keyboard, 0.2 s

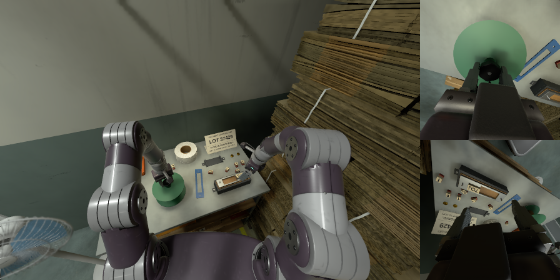R 187 624 411, -24 96 13, -54 -2 -84, 94. L -244 723 402, 0 100 0, 86 0 52, 45. Base. Camera 865, 0 70 72, 100 0 0

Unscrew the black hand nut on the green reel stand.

L> q23 x10
